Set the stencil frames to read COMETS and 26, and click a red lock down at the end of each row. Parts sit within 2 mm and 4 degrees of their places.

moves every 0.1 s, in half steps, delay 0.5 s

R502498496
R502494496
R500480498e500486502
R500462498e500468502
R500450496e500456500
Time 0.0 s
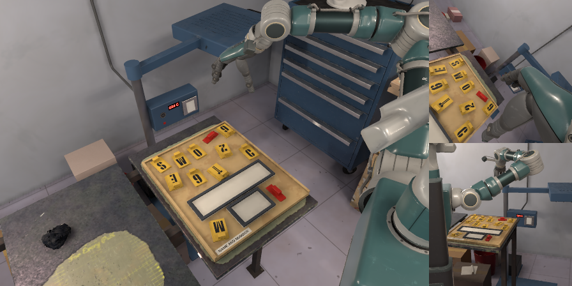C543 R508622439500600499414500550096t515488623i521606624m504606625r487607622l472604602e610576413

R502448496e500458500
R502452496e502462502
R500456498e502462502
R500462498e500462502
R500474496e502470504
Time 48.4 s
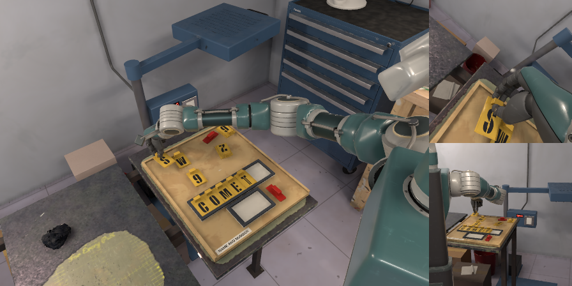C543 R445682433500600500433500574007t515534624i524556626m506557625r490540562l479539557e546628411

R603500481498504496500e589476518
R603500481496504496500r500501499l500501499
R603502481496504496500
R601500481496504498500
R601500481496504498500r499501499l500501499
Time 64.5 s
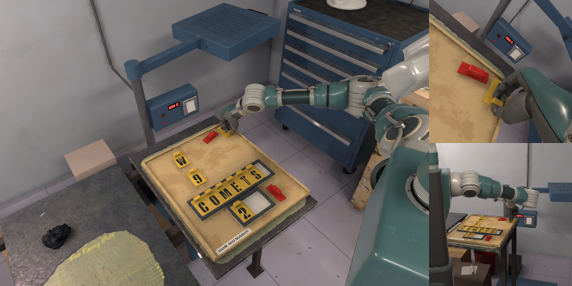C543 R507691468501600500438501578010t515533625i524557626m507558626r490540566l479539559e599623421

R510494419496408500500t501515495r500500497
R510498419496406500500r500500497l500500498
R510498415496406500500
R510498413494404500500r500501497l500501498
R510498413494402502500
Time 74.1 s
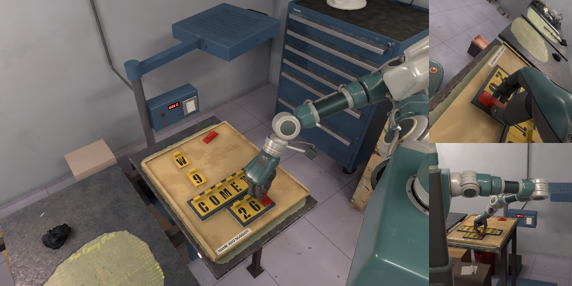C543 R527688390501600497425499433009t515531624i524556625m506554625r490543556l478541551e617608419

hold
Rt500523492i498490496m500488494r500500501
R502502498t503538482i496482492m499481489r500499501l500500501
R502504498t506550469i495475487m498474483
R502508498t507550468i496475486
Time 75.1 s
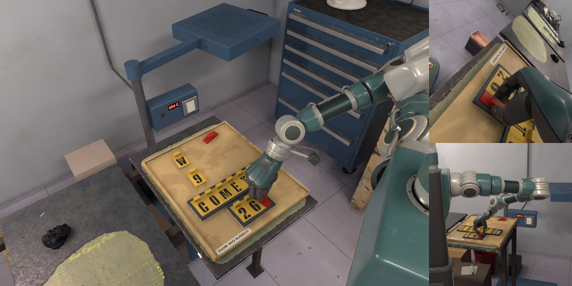C543 R527689390498600502425500433007t515532624i522555625m506554625r490542557l478541552e618608419

R502530498
R500532500
R500530500
R500526500
R500520500
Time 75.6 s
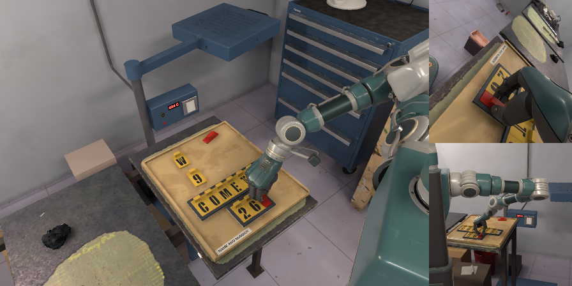C543 R527690390497600503425500433007t515532624i522554625m506553624r490543556l478541551e617608419

R500512500
R500506500
R500500498
R500498498
R500496498
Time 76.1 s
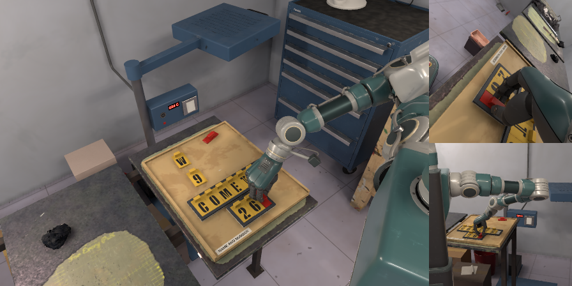C543 R527690390497600503425500433007t515532624i522554625m506553624r490543556l478541551e617608419

R500494498
hold
hold
R500496498t503529488i498486494m499486492
R500498498t500499500i500499500m500499500
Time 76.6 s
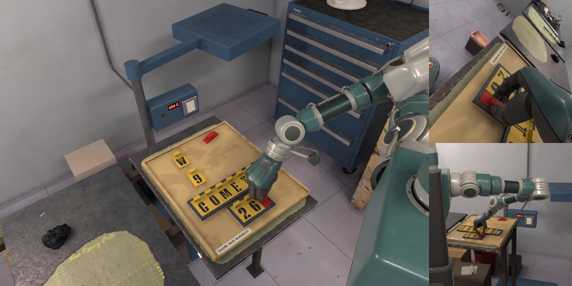C543 R527690390498600502426500433007t515532624i523555625m506553625r490543556l478541551e618608419

Ri500501500m501501500
Rt500499500i499502500m504502500
Rt500499499i499502499m501502499
R500494498t500498499i500502499m501502499
R500482500500502500500t500495500i500508500m501511500r500498504l501499503
R494470506500506500500t500492500i501512500m500515500r500499503
R480468535500522500500t499495501m500512501r500498507l501498506
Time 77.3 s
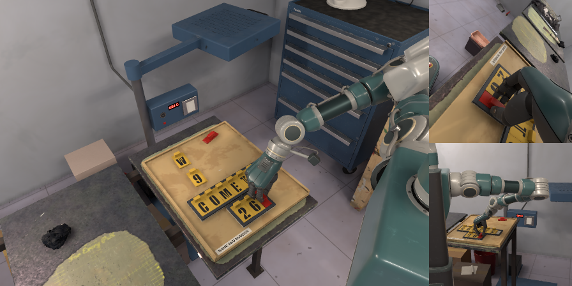C543 R527689390498600502426500433012t516529625i523557626m505555626r490543556l478541551e618608419

R463472568498540500500t499498500m500505500r500500504
R454484588498550500500r500500504l500500503
R451494593498552500500t500501500r500500502l500500502
R451498593498554500500r500500502
R449498595500554500500
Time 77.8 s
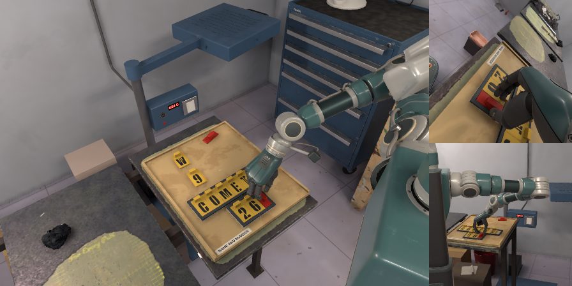C543 R526685392498600502423500436029t516523624i523567625m506568625r490542559l478540554e619605419

R451498595500554500500r500499501l501500501
R451500593500554500500r500499501
R451498593500554500500
R451498595500554500500r500500501
R451498595502554500500
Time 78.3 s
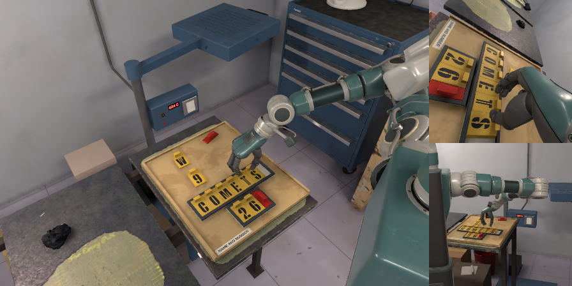C543 R515682414499600500404499473033t515523624i523570625m507570625r490541564l478539558e616608420

R451500593502554500500
R452504586500550500500e430528503
R458506578500546500500
R471512558502534498500
R484516533502520498500
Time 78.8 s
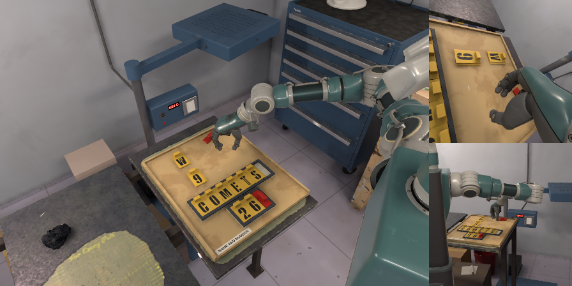C543 R501682439500600499402500522032t515523624i523570625m507570625r490540566l479539559e605617422

R493510512502508500500
hold
R502500496502500500500
R502500496
Rt500503500i500499500m500498500
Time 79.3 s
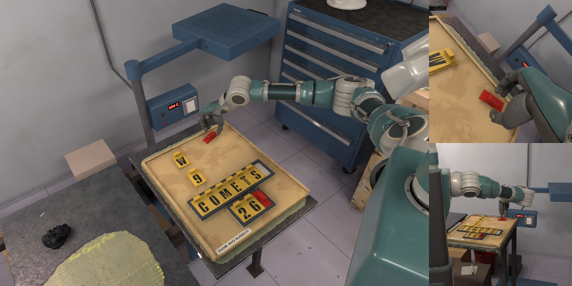C543 R490684461500600498420501560032t515523624i523570625m507570625r490541566l479539559e588624422

R500510498502500500500t500505500i500497500m500495500
R498520496t500505500
R498524496t500504500i500497500m500495500
R500520496t500504500i500497500m500495500
R500512496t500504500i500497500m500495500
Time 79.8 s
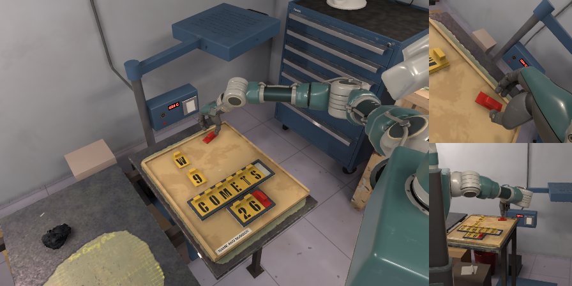C543 R489686463500600499423501563032t515523624i523570625m507570625r490541566l479539559e586626422

R502506498t500504500i500497500m500495500
Rt500504500i500497500m500495500
Rt500504500i500497500m500495500
R500498496t500499500i500497501m499500500
R500496496i500497501
